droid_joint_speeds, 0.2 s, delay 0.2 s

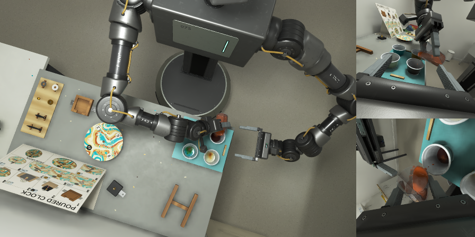R joints 76 0 -101 95 -39 6 -28, 350 178 147, -33 63 -70, 34 -61 -71, 56. L joints 18 68 -50 103 -26 47 -146, 392 269 157, 10 -99 -14, -99 -10 0, 110. Torso joints 855. Base. Camera 529 22 1344, -13 -3 -99, -29 96 1

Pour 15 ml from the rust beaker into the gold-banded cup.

[0.10, -0.04, -0.10, 0.40, 0.06, -0.83, -0.16, 0.54, 0.00, 0.01, 0.00, 0.01, 0.00, 0.00, 0.01, 0.00, -0.002, 0.000, 0.000, 0.00]
